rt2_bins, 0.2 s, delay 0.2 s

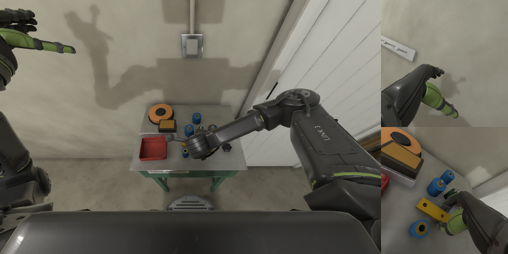R 377 -34 22, 0 -1 -100, 97 -25 0, 27, tips 15 24 124, 23 66 125, 7 66 125, -10 42 56, -22 42 51. L 461 347 442, 88 -38 -30, -48 -77 -43, 96, tips 15 12 123, 21 -106 124, 4 -106 125, -13 -107 122, -28 -104 102. Base. Head 0 54. Camera 96 2 562, 58 0 -81, 0 -100 0

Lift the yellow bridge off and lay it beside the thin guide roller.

0 128 128 127 128 128 128 224 128 128 128 128 128 128 128 128 128 128 128 128 128 128 128 128 128 128 128 128 128 0 128 128 128 128 128 128 128 128 128 128 128 128 128 128 128 128 128 128 128 128
